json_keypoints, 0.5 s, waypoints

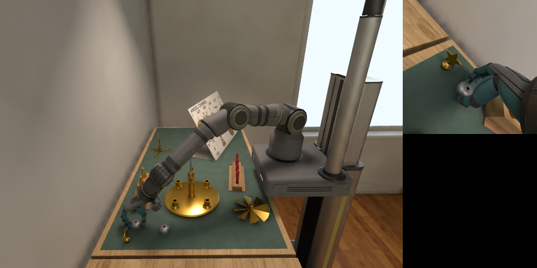R 639 259 812, 0 0 -100, 100 0 0, 31, tips 13 14 104, 20 58 105, 5 58 105. Base. Camera 398 870 1414, 1 -92 -40, -100 -1 -1
{"arm": {"points": [638.5, 258.5, 931.9, 613.3, 258.5, 811.8, 664.6, 258.7, 812.0], "thumb": [12.6, 14.5, 104.2], "index": [20.5, 58.4, 105.2], "middle": [5.4, 58.2, 105.1]}, "base": [0.0, 0.0, 0.000]}

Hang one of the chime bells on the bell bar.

{"arm": {"points": [633.9, 256.2, 954.8, 616.6, 256.2, 834.7, 652.8, 256.3, 834.9], "thumb": [13.6, 24.8, 102.4], "index": [19.8, 53.0, 104.2], "middle": [5.3, 53.9, 104.1]}, "base": [0.0, 0.1, 0.000]}
